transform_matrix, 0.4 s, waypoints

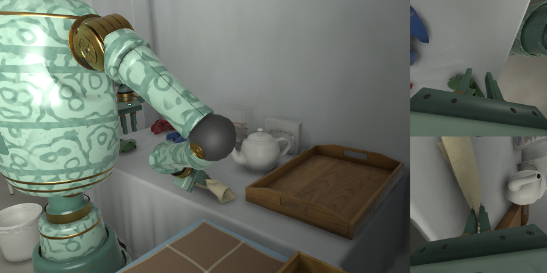R 348 -241 31, 76 0 -65, 65 -1 76, 6. L 363 190 124, 0 0 -100, -100 0 0, 31. Base. Camera -334 -904 495, 68 66 -31, 68 -73 -5
right matrix: 0.006 0.649 0.760 0.348 1.000 -0.014 0.004 -0.241 0.013 0.760 -0.649 0.031; gripper: 0.006
left matrix: -0.002 -1.000 0.002 0.363 -1.000 0.002 -0.003 0.190 0.003 -0.002 -1.000 0.124; gripper: 0.031
base: 0.000 0.000 0.000

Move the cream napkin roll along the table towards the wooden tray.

right matrix: 0.006 0.649 0.761 0.345 1.000 -0.013 0.004 -0.246 0.013 0.761 -0.649 0.031
base: 0.000 0.000 0.001
